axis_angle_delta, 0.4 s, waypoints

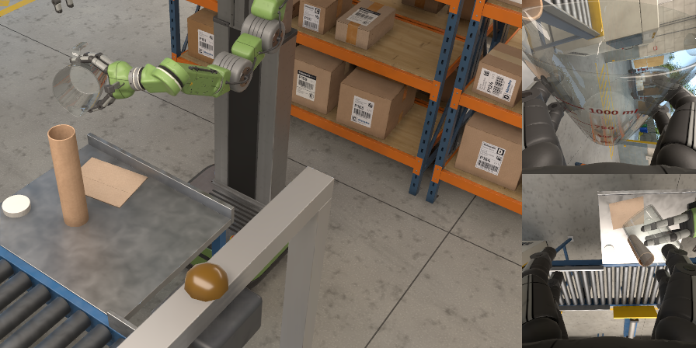R 643 -119 570, 0 0 -100, 0 100 0, 126, tips 18 -74 147, 18 74 147, -18 74 147, -18 -74 147. L 652 0 370, 31 -91 -27, -17 -33 93, 110, tips 18 61 147, 18 -65 147, -18 -59 147, -18 58 147. Camera 1714 1256 1427, -64 -42 -65, -57 82 4

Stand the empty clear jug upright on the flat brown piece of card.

right position: 0.0 0.0 0.0; rotation: 0.13 -0.99 -0.02 0.2
left position: -2.4 -1.2 -7.5; rotation: 0.59 -0.69 0.42 27.5; gripper: 9.5; thumb: 0.0 -2.1 0.2; index: 0.0 3.6 0.1; middle: 0.0 3.5 -0.1; ring: 0.0 -3.3 -0.1
